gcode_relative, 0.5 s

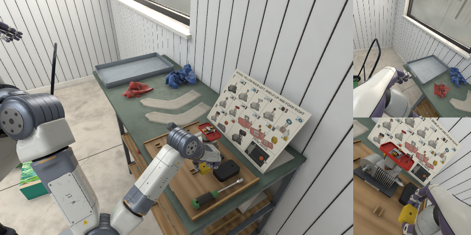R 275 -614 115, 1 0 -100, 69 -72 1, 37, tips 15 20 124, 23 72 125, 6 72 125, -10 42 57, -22 41 52. L 518 273 437, 25 -72 -64, -91 -41 11, 96, tips 15 12 123, 21 -106 124, 4 -106 125, -13 -107 122, -28 -104 102. Camera -219 -630 739, 75 18 -63, 23 -97 0

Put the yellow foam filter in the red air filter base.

T1 G91 G1 X74.3 Y-8.8 Z77.8 A0.4 B0.0 C-0.5 S24.1
T1 M100 (thumb) 0.0 -2.2 0.1
T1 M100 (index) 0.2 2.2 0.2
T1 M100 (middle) 0.0 1.1 0.0
T1 M100 (ring) 0.7 -0.9 4.8
T1 M100 (little) 0.5 -1.0 3.3
